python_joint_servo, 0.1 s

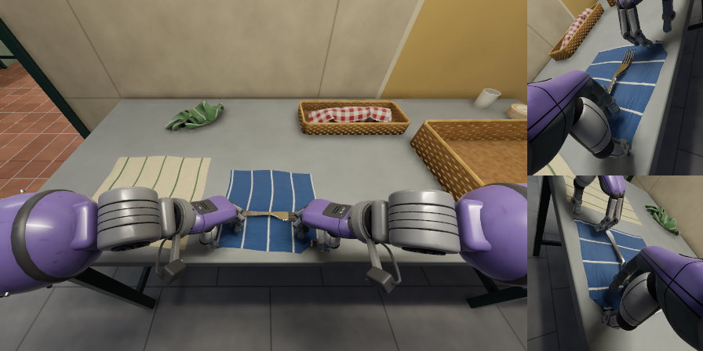R joints 95 66 -92 141 42 -50 38, 364 -105 40, 1 2 -100, 66 75 2, 31, tips 15 24 125, 21 70 125, 1 71 124, -12 70 122. L joints 77 59 -73 139 40 -60 36, 377 85 33, 2 -2 -100, -70 71 -3, 42, tips 15 -18 124, 21 -75 125, 4 -75 125, -12 -76 122. Torso joints 383. Base. Head 0 49. Camera 179 0 460, 66 0 -75, 0 -100 0
right.servo_j([1.666, 1.156, -1.607, 2.468, 0.733, -0.879, 0.664])
right.gripper.move(0.031)
right.move_thumb(0.015, 0.024, 0.125)
right.move_index(0.021, 0.070, 0.125)
right.move_middle(0.001, 0.071, 0.124)
right.move_ring(-0.012, 0.070, 0.122)
left.servo_j([1.352, 1.035, -1.272, 2.428, 0.692, -1.043, 0.634])
left.gripper.move(0.042)
left.move_thumb(0.015, -0.018, 0.124)
left.move_index(0.021, -0.075, 0.125)
left.move_middle(0.004, -0.075, 0.125)
left.move_ring(-0.012, -0.076, 0.122)
torso.move(0.383)
base.move(0.000, 0.000, 0.000)
head.move(0.001, 0.850)

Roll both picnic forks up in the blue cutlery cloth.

right.servo_j([1.666, 1.156, -1.608, 2.461, 0.737, -0.873, 0.655])
right.move_index(0.022, 0.070, 0.125)
right.move_middle(0.000, 0.070, 0.124)
left.servo_j([1.354, 1.033, -1.274, 2.413, 0.702, -1.030, 0.616])
left.gripper.move(0.043)
left.move_index(0.021, -0.076, 0.125)
left.move_middle(0.004, -0.076, 0.125)
